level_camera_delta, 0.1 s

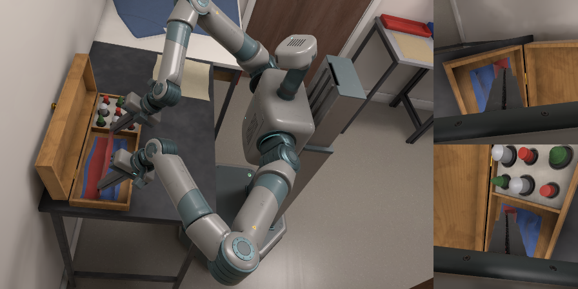R -135 975 810, -61 79 -1, 79 61 1, 3. L -130 976 582, -61 80 -1, -80 -61 -2, 3. Base. Camera 1054, 18 76 63, 97 -23 0

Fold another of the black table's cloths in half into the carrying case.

R516514500500500500501 L516513501500500500499 B500500500
